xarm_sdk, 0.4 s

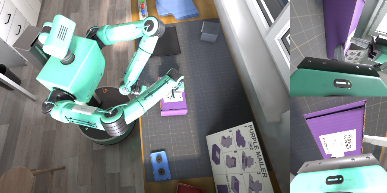R 626 77 91, 2 1 -100, -93 -37 -2, 0. L 535 45 64, 90 16 -41, 40 9 91, 0. Base. Camera 700 -398 1101, -21 37 -90, 94 33 -8
right.set_servo_cartesian([626.0, 76.8, 91.3, -178.6, 0.0, -68.4])
right.set_gripper_position(0)
left.set_servo_cartesian([535.2, 44.6, 64.3, 114.4, 0.9, 100.7])
left.set_gripper_position(0)
base.move(0.0, 0.0, 0.0)

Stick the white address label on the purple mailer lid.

right.set_servo_cartesian([584.8, 59.5, 93.5, -179.8, 0.0, -68.3])
right.set_gripper_position(4)
left.set_servo_cartesian([533.2, 44.9, 70.4, 116.0, 1.0, 101.2])
left.set_gripper_position(116)
base.move(-0.1, 0.0, 0.0)
